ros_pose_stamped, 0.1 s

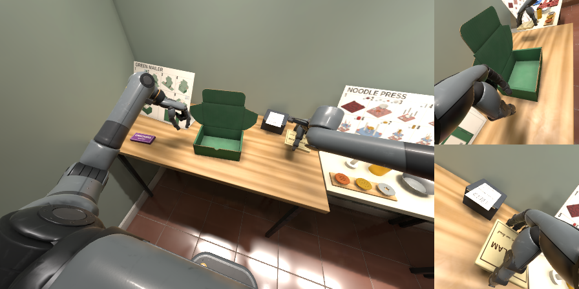R 679 -171 895, 3 6 -100, 98 -18 2, 96, tips 16 -16 120, 28 99 125, 6 101 125, -18 102 121. L 560 329 936, -18 -17 -97, -71 70 1, 10, tips 17 -28 124, 25 -65 125, 6 -44 75, -13 -40 66. Head 18 47. Camera 127 24 1354, 65 21 -73, 31 -95 0
right_pose: {position: {x: 0.6785, y: -0.1712, z: 0.8947}, orientation: {x: -0.766, y: -0.642, z: -0.033, w: 0.013}}
right_gripper: {position: 0.0960}
right_thumb: {thumb_x: 0.0158, thumb_y: -0.0165, thumb_z: 0.1198}
right_index: {index_x: 0.0284, index_y: 0.0995, index_z: 0.1245}
right_middle: {middle_x: 0.0056, middle_y: 0.1012, middle_z: 0.1246}
right_ring: {ring_x: -0.0176, ring_y: 0.1023, ring_z: 0.1213}
left_pose: {position: {x: 0.5597, y: 0.3291, z: 0.9360}, orientation: {x: 0.383, y: -0.915, z: 0.044, w: 0.116}}
left_gripper: {position: 0.0103}
left_thumb: {thumb_x: 0.0166, thumb_y: -0.0276, thumb_z: 0.1241}
left_index: {index_x: 0.0251, index_y: -0.0648, index_z: 0.1249}
left_middle: {middle_x: 0.0056, middle_y: -0.0439, middle_z: 0.0750}
left_ring: {ring_x: -0.0131, ring_y: -0.0402, ring_z: 0.0664}
head: {pan: 0.312, tilt: 0.820}

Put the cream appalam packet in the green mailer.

right_pose: {position: {x: 0.6677, y: -0.1527, z: 0.9074}, orientation: {x: -0.732, y: -0.680, z: -0.030, w: 0.010}}
right_gripper: {position: 0.0859}
right_thumb: {thumb_x: 0.0154, thumb_y: 0.0032, thumb_z: 0.1242}
right_index: {index_x: 0.0266, index_y: 0.0790, index_z: 0.1270}
right_middle: {middle_x: 0.0056, middle_y: 0.0943, middle_z: 0.1253}
right_ring: {ring_x: -0.0173, ring_y: 0.0964, ring_z: 0.1220}
left_pose: {position: {x: 0.5594, y: 0.3294, z: 0.9361}, orientation: {x: 0.383, y: -0.915, z: 0.044, w: 0.116}}
left_gripper: {position: 0.0108}
left_thumb: {thumb_x: 0.0168, thumb_y: -0.0277, thumb_z: 0.1241}
left_index: {index_x: 0.0251, index_y: -0.0650, index_z: 0.1249}
left_middle: {middle_x: 0.0056, middle_y: -0.0439, middle_z: 0.0751}
left_ring: {ring_x: -0.0132, ring_y: -0.0402, ring_z: 0.0665}
